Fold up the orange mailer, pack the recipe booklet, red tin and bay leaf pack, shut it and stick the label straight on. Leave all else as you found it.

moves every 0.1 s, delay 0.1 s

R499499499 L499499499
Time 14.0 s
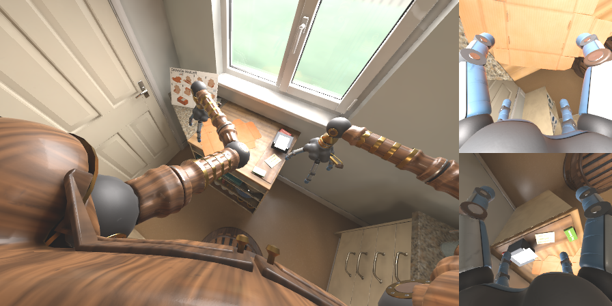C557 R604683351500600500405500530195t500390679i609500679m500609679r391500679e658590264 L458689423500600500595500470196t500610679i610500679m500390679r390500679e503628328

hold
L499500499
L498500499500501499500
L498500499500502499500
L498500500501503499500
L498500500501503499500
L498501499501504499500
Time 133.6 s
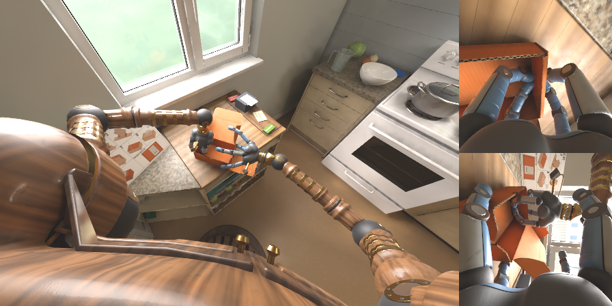C557 R495672370409511540521429567195t500386678i604500681m500604681r387502677e620650258 L453696387479597508410484459016t500520675i516497672m503485672r486507673e376596344

hold
Lr501498499
Lt500501500i501500500m500499500r498498500
Lt500502500m500498500r497498500
Rt500503500 Lt500502499
Rr503498502 Li501500500
Rt500502500 Lt500501499r499499500
hold
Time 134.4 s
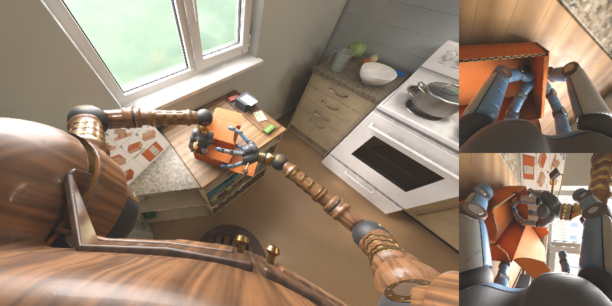C557 R494672370409510540522429567195t500388678i604500681m500604681r387502677e619650258 L453697387479598508410484459020t500523674i517497672m503483672r483506673e376596344

hold
Rt500500501r504498501 L502497496499499497500t500504501i505500501m500495502r493498501
L503494494498499493500t500514503i518502504m498482505r481495504
Rt500500501 L503494494497500491500t500523503i529503505m497470506r471494504
L501494496497500491500t500523503i527503505m496469505r471493504
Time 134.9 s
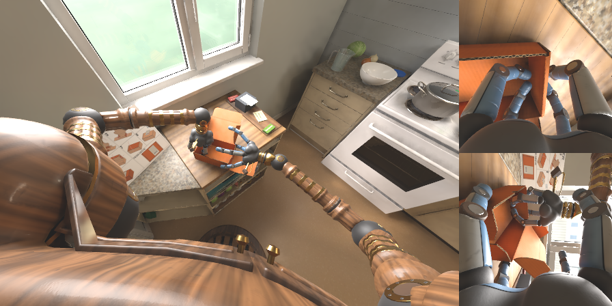C557 R494671370409510540522429567195t500386678i604500681m500604681r388502677e619650257 L454695385487599505409491459048t500537677i532498676m502469676r466502676e372597340

Rr502499501 L501495498497500492500t500510502i515502503m497479503r486497503
L501495498497500493500t500499501i507501502m499496501r499500501
L502494499497500494500i502501501m500505500
Rt500502500r502499501 L501493499498500494500r505501500
Rt500503500 L500491498498500492500i498501500
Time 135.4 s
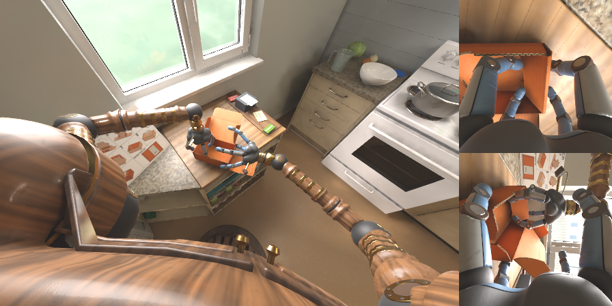C557 R494672370409510540522429567195t500385678i604500681m500604681r387502677e619650257 L455692385500600500409500459071t500544679i548500679m500454679r455500678e367598335

L498490497497500491500i496500500m500503500
Rr502498500 L498489498496500490500
L498487498496500490500t500497499i496500499m500503499r504500499e489501487
Rt500501501 L496480497496500489500t500499500i498500500m500500501r501499500e487499485
L495473497496499487500m500499500e486500482
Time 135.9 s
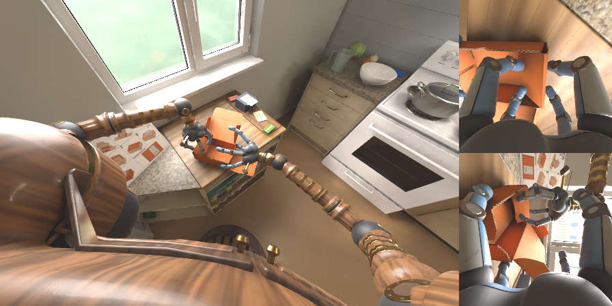C557 R495671370409510540522430568195t500387677i604500681m500604681r387502676e620650258 L454685384519598493410514459066t500543679i544500679m500457678r457501679e359598326

Rt500501501r501498501 L495471497495496487500t500501500
L495474497495492489500
L498484498496487492500
L502493499497484494500
Rt500502501r503498502 L504497499497482495500
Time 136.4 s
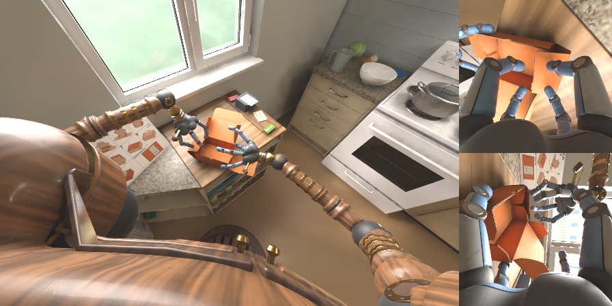C557 R495671370409510540522429567195t500386678i604500681m500604681r385502676e620650258 L454674383538592491423526442069t500544679i544500679m500456679r456500679e353601316

L503497500497482495500e496510486
L503497499497482495500
Rr504498502 L503496499497482495500
L502496499497482495500
L503496499497482495500
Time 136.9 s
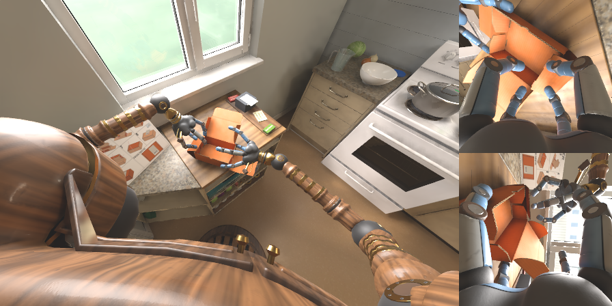C557 R495671370409510540522429567195t500386678i604500681m500604681r385502677e620650258 L455673384548588501450528418069t500544679i544500679m500456679r456500679e351607307

Rt500503501 L503496499497482495500
Rr504498501 L503496499497482495500e499510485
L503497499497482496500
L503497498498482496500
L504497498498482495500
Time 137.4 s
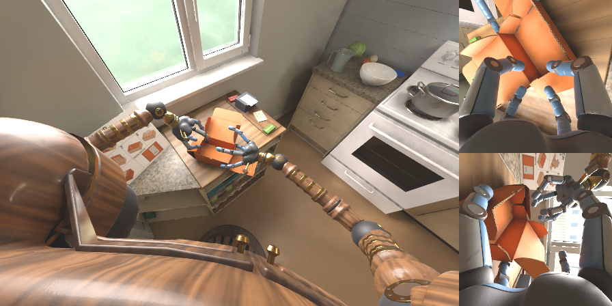C557 R495671370409510540522429567195t500387678i604500681m500604681r387502677e619650258 L457671385553584513484525405069t500544679i544500679m500456679r456500679e350614297

L503496499497483495500
L503497499498487496500
L502497499499491498500
Rt500501501 L502498499499495499500
hold
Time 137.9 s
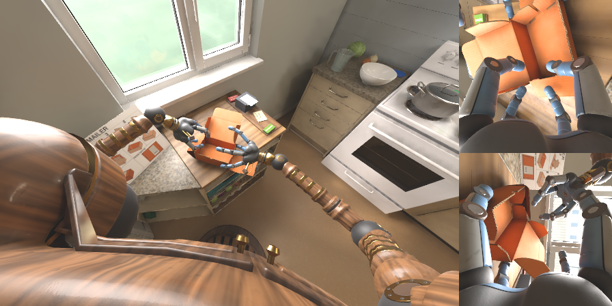C557 R495671370409510540522429567195t500387678i604500681m500604681r387502677e619650258 L458670385554581522507522403069t500544679i544500679m500456679r456500679e351620292

hold
L500499498
Rr502497501
hold
Lt500496501i499499501m500501501r500500501
Lt500481502i499498505m500505504r500499505
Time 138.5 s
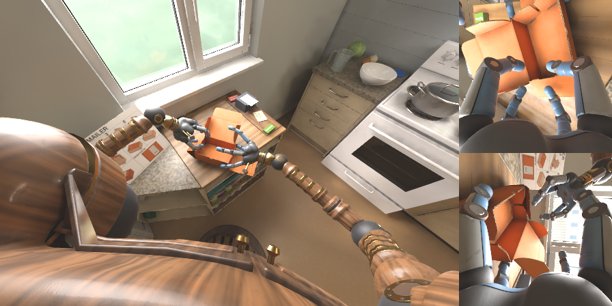C557 R495671370409510540522429567195t500386678i604500681m500604681r386502677e619650258 L458670385554581522507522403069t500544679i544500679m500456679r456500679e351620291

Lt500456497i493496508m499501510r507498509
Lt500437483i490496508m499510509r511497508
Lt500449481i490496505m499511506r511498505
Lt500470484i492498502
Rr503498501 Li494499500m500505500r506499500
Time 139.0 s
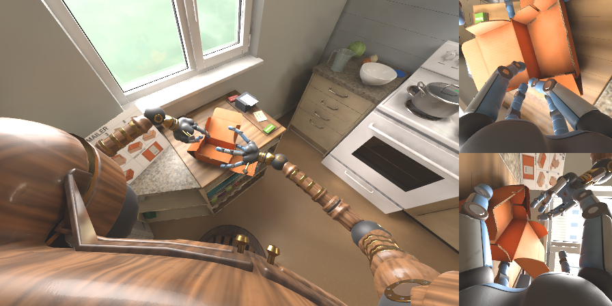C557 R495671370409510540522429567195t500386678i604500681m500604681r386502677e619650258 L458670385554581522507522403000t500479666i536495689m499463690r464497689e351620291

Lt500498498i495500498m500502499r505500498
Rt500502500 Lt500502502i489502489m500509491r515501487
Lt500515511i494504471m501507471r505502470
Lt500522514i502505452m501500450r499503452
Rr502498501 Lt500519512i513503454m501495454r486502456
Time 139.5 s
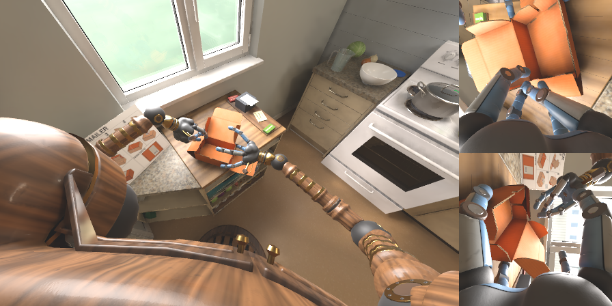C557 R495671370409510540522429567195t500387678i604500681m500604681r387502677e619650258 L458670385554581522507522403000t500478665i520498670m499470677r481498669e351620291

Lt500520512i512501475m501503465r486501473
Rt500501501 Lm500496486
Lt500505502i504500497m500497494r496500497
Lm500497496
L499500500500500498500t500502501
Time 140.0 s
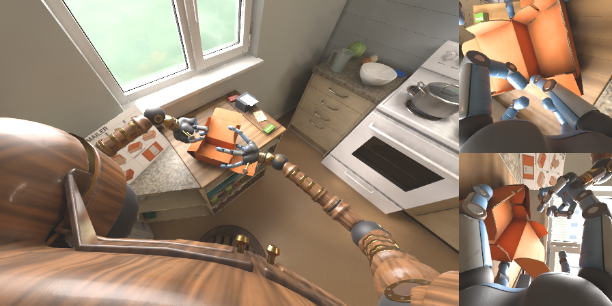C557 R495671370409510540522429567195t500386678i604500681m500604681r386502677e619650258 L458670385554581522507522403012t500499678i533500634m500467633r466500632e351620291

L497502502499500494500
L494503504497501489500
L491504506496501485500
L490506507496501483500
L490507507496501481500e513521490
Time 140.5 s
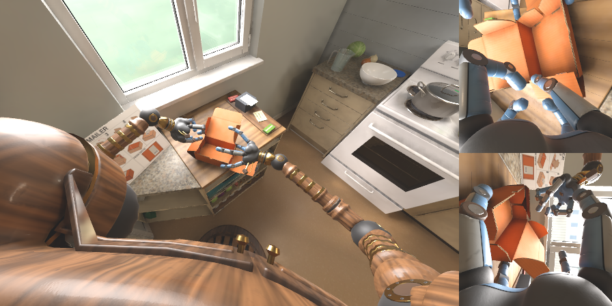C557 R495671370409510540522429567195t500386678i604500681m500604681r386502677e619650258 L455672387568571517509515402015t500500678i535500632m500466632r466500632e354627285

Rt500502501 L490508507496501482500e515522494
L491510506496501483500e518524498
L494514504496501484500e520525499
L496518502498501486500e521523500
L498515500499501490500
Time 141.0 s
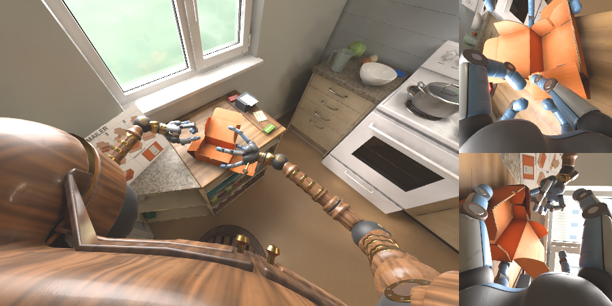C557 R495671370409510540522429567195t500386678i604500681m500604681r386502677e620650258 L451677391588547511510504401015t500500678i535500632m500466632r466500632e363639282

L500507499
Rr502499502 L504499498500501499500
L509496496500503499500
L513494495500505499500
L515494495500506500500
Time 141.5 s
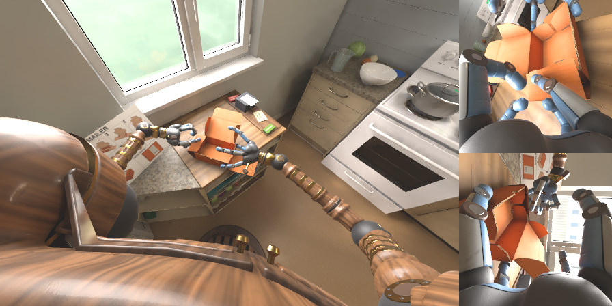C557 R495671370409510540522429567195t500387678i604500681m500604681r385502677e620650258 L453679390592540507507503400015t500500678i535500632m500466632r466500632e366641284

L516495495500507500500
Rr504498501 L518498494500508500500r499501501
L516504494500507502500e501495516
Rr504498501 L511511496502504506500
L506515497503501510500
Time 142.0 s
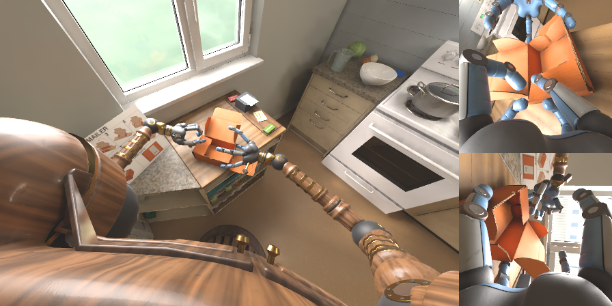C557 R495671370409510540522429567195t500386678i604500681m500604681r386502677e620650258 L461680388591542496494503400015t500500678i535500632m500466632r466500632e366639291

L503514497504498514500
L501510497504497513500
hold
Rt500502500
Lr495502506
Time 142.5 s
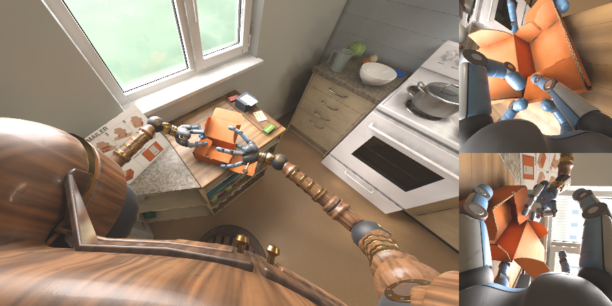C556 R495671370409510540522429567195t500386678i604500681m500604681r386502677e619650258 L461685388582558500495508400015t500500678i535500632m500466632r470499628e363635292

Rr503497501 Lt500501501
Lr494502507
L501504498501499501500r493502507
Rt500501501r503498501 L502506498502497505500r493502508
L501509497504495510500r492502508e492492498
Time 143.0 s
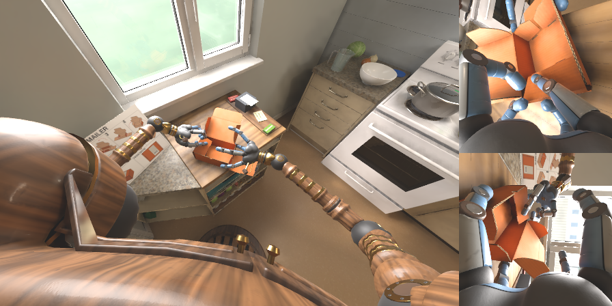C557 R495671370409510540522429567195t500387678i604500681m500604681r386502677e619650258 L461685388579561502496509400016t500501679i535500632m500466632r470499627e362634292

L500510497505494513500e490489497
L500511497505492513500r491503509e491490497
L500511496505491513500r490504512e493493497
L499511496505491513500r489505513
L499511496505492513500t500500499r488505514
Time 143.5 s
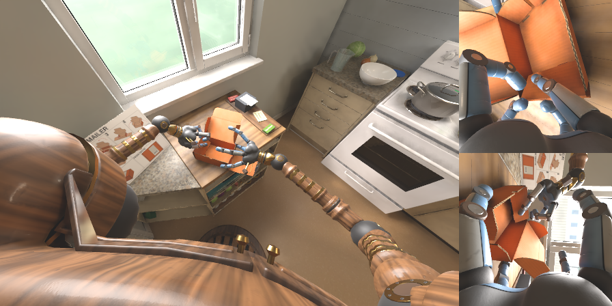C556 R494671370409510540522429567195t500387678i604500681m500604681r387502677e619651258 L460690388558580518505519402016t500501679i535500632m500466632r466500632e356627293

L500507498506492513500r490504508
Rr502498501 L500502498507491514500t500500499r493501505
L500501498506491514500t500499500r502498497
L499501499506492515500t500498499r507497494
Rt500501501r502498501 L499501500506492515500t500498499r508497493
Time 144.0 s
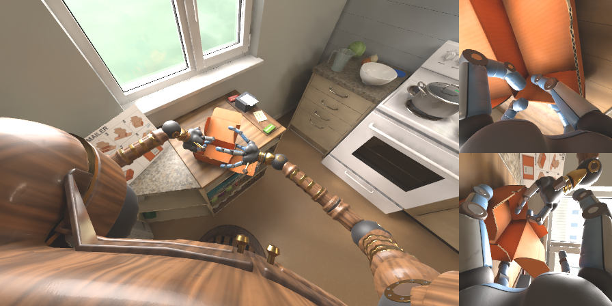C557 R495671370409510540522429567195t500387678i604500681m500604681r387502677e619650258 L458693388532588534513532406015t500500678i535500632m500466632r460501638e358629294

L500501500505492515500t500499500r506499494
L500500499504493513500r503499497
L500499499504495510500t500501501r503500496e509502515
L501499499503497506500r503500496
L501499498501499503500r504501496
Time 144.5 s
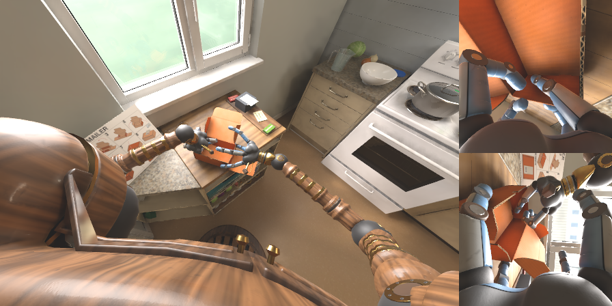C557 R495671370409510540522429567195t500386678i604500681m500604681r386502677e619650258 L457693389511589543515542410015t500500679i535500632m500466632r464499633e363631300

hold
hold
hold
L502501499501498502500r504501497
L502503499501498503500t500501500
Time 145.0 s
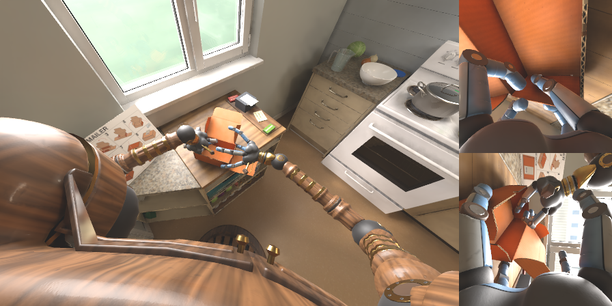C557 R495671370409511540521429568195t500386678i604500681m500604681r386502677e620650258 L457693389509589544515542411015t500500679i535500632m500466632r465500632e364632301

Rt500503500 L502505498501499503500
L502505498
L501505498
L501506498
Rr503499502 Lm500501502r504502498
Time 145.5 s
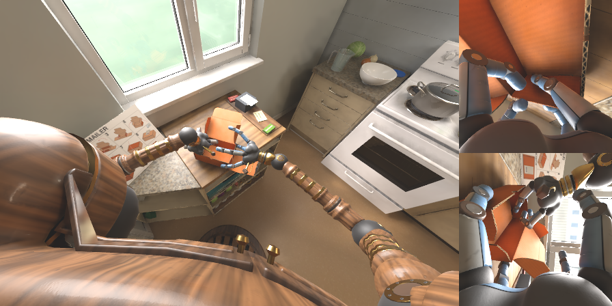C556 R495671370409510540522429567195t500388678i604500681m500604681r386502676e619650258 L457695389507589545515544411016t500500678i535500632m500465631r465499631e364632301

hold
Rt500500501 L502505499r505503499
Lm500502503
Lr505503499
Rr505498502 Lr505504499
Lm500502504
L502506498499499500500r505504500
Rr505498501 L502506498499499498500t500500501
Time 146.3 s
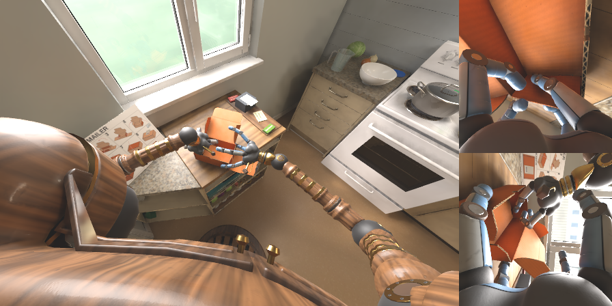C556 R495671370409511540521429567195t500386678i604500681m500604681r386502677e620650259 L457695389507589545515543411015t500500678i535500632m500466631r465499631e364632301

L502507498499499498500m499501504
L502507498499499498500r505504500
L503507498498499498500t500501501m498501505
L503507498498499498500t500499500m498500505
L503507498499499498500t500501500
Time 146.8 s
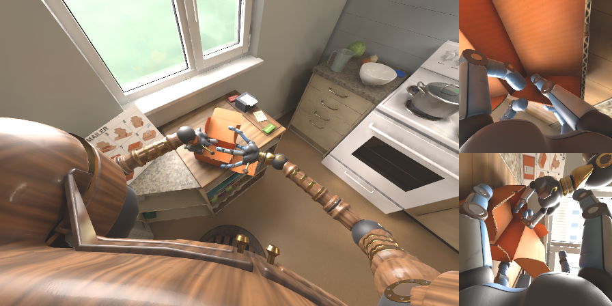C556 R495671371409510540521429567195t500386678i604500681m500604681r387502676e620650259 L457695389511590543516541410015t500501680i535500632m501466631r465500631e364632300

Rr503498502 L503507497499499498500t500499499r505503501
Lm497499506
Rt500502501 L503507498499499499500t500500499
Lr504503501
Lm497499506
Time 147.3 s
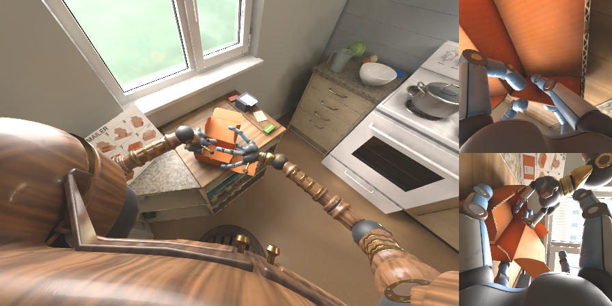C556 R495671371409511540521429567195t500386678i604500681m500604681r386502676e620650259 L457695389513590542517540410015t500501679i535500632m500466631r466500632e363632299

Lt500499500m497499507r503503501
hold
L504506497t500498500
L504503497499498500500m497499507
L504501497r503503500
Rr505498502 L505499497500500501500t500501500
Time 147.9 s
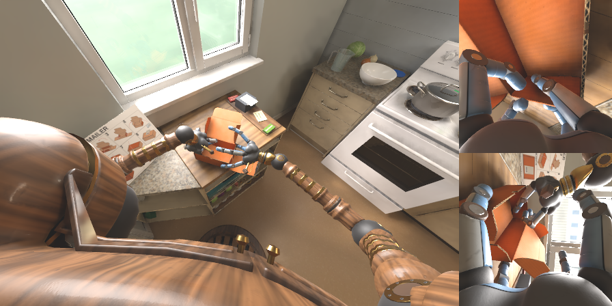C556 R495671370409511540521429567195t500386678i604500681m500604681r386502677e620650259 L457694389513590542518540410015t500501680i535500632m499466633r466500633e364633299

Rt500502500 L505498497500502502500t500500499
L504499497500502502500t500501500m499498504
Lt500497498m501498504
L502503498r503501497
L502505498r503500497
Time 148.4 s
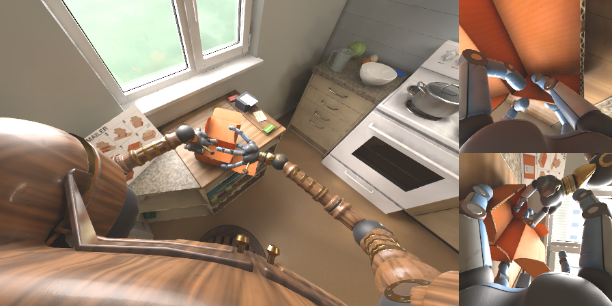C557 R495671370409511540521429567195t500387678i604500681m500604681r386502676e620649258 L458694388512590543515541410017t500501679i535500632m498465635r465502635e363632299

Rt500501501 L502505498500500501500t500497499m502499503r503500496
Lm502499502
Lm502500502r502501496
Lm502500501r502501496
Rr506498503
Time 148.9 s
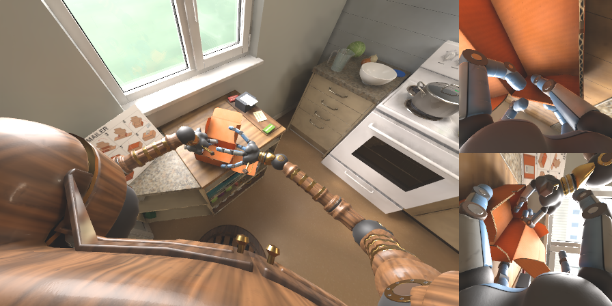C556 R495671370409511540521429567195t500387678i604500681m500604681r386502676e620649259 L457694388512589543515541410016t500499679i535500632m499464634r466500632e363632299

L503504499t500499499m503501501
Rt500502501 L502505499m503502501
L502506499m503502501
L502507498r502500498
Rr507498503 L502508498
L502509498m503503502r502501499
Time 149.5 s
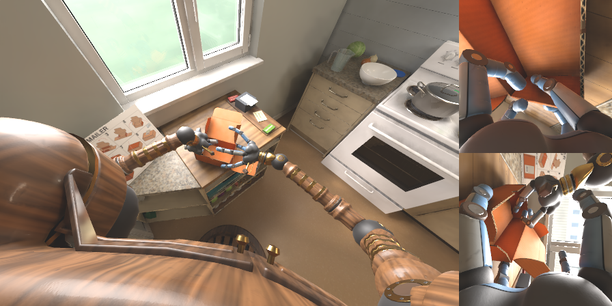C556 R495671370409511540521429567195t500387678i604500681m500604681r385502676e620649259 L457695389512589543515541410016t500499678i535500632m499463632r466500630e363633299

Lt500501500m503504502r502501500
hold
Rr508497503 Lm503505503r501501501
Lt500499500
Lr501501502
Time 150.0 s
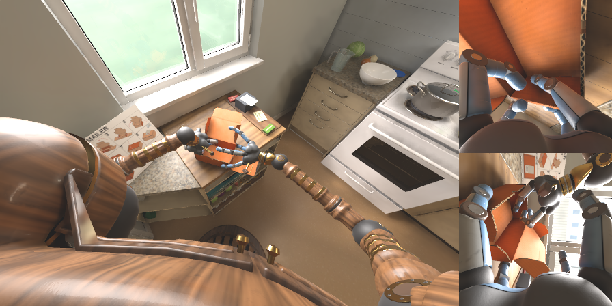C556 R495671371409511540521429567195t500387678i604500681m500604681r386502677e620649259 L457695389512589543515541410017t500499678i535500632m500463631r466500630e363633299

Lm503506504r501501502
L502508498t500500501r501501502
L502510498r501501502
L502511498t500501500m503506505
L502513498t500501500r500501501
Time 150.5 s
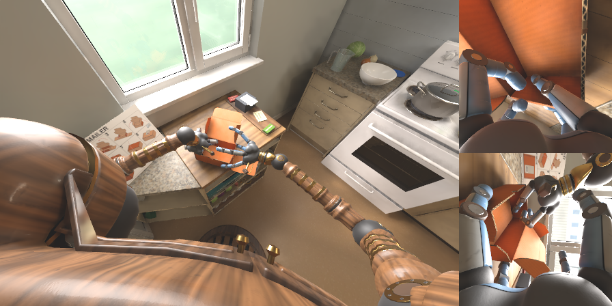C556 R495671371409511540521429567195t500387678i604500681m500604681r386502677e620650259 L457695389512589544515542410016t500500679i535500632m500464630r466500633e364633299

L502514497t500502500
L502515497t500500499
L502516497
Lt500499500m502506507r500499500
Lt500498500m502507507
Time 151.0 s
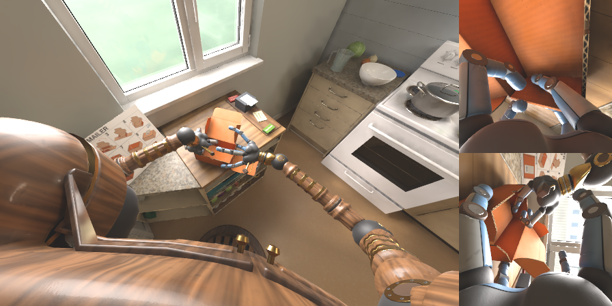C556 R495672371409511540522429567195t500387678i604500681m500604681r386502677e620650259 L457696390512589544516542411017t500500678i535500632m501464628r466501633e364633299

Rr507498502 Lr500499499
Lt500499500m501507508
hold
Lt500500499m501508509
L502515497498501500500t500501500m501508510
Rr505498503 L503515496497503498500t500500499e498498501
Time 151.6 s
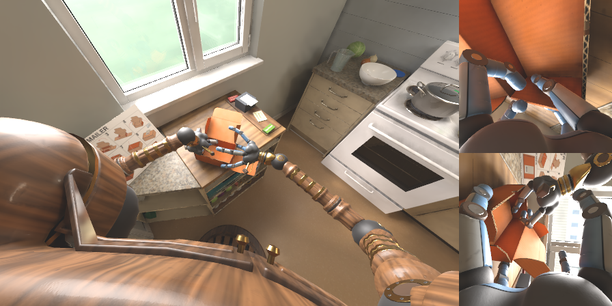C556 R495671371409511540521429567195t500387678i604500681m500604681r387502676e620650259 L457696390512589544516542411017t500501679i535500632m500464628r466500632e364633299

L503514495496505496500m501507511
L503513495496506495500
L504512495496506495500t500498499m501507512
L504509495497504496500m500507512
L504506495t500498499m500506513
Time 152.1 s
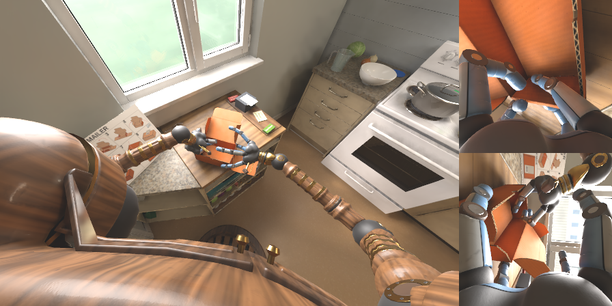C556 R495671371409511540521429567195t500387678i604500681m500604681r386502677e620650259 L458695389522589540512539408014t500500678i535500632m501466630r466500632e360629297

L504505495t500498500m499505513
L503503496m500504511
L503501497t500500501m500503509
L503500497t500501500m500502509
L503501498m501502508
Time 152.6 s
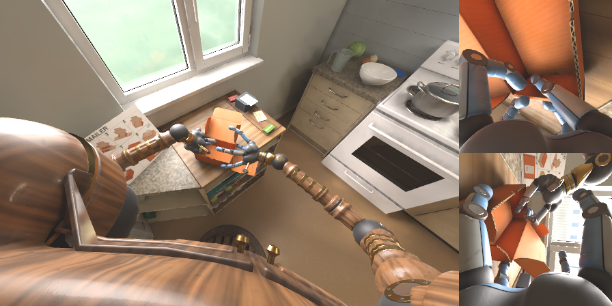C556 R495671370409511540521429567195t500387678i604500681m500604681r386502677e620649259 L458693388523589539511538408011t500499679i535500632m499469638r466500632e359628297

L503502498t500501500m501500506
Lm502499504
Lm502499503
Lm503498502
Lm503498501
L503499498m503497501
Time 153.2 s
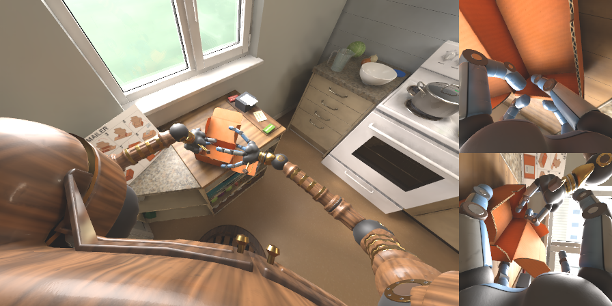C556 R495671370409511541521429567195t500387678i604500681m500604681r386502677e620649259 L458692388523589539511537408012t500500679i535500632m499469639r466500632e359628297

L504495498m503496501
Rt500501500r506498502 L503492498m501498499
L503491498m499498496
L503493498m498499495
Rr504498502 Lm498500495
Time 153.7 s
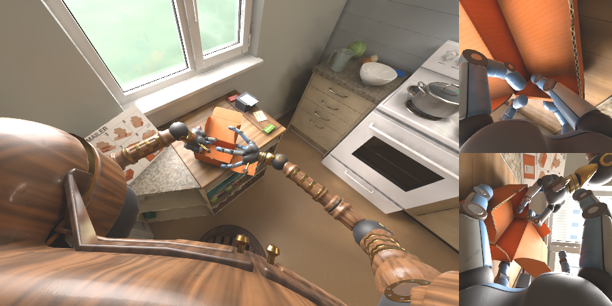C557 R495671370409511541522429567195t500387678i604500681m500604681r388502677e620649258 L459690387523589538511537408015t500500679i535500632m501466637r465500632e359627298

Lm499500496
hold
Rr504499502 L502498499
L503492497497498498500r502501499
L503485496494497495500r503501499
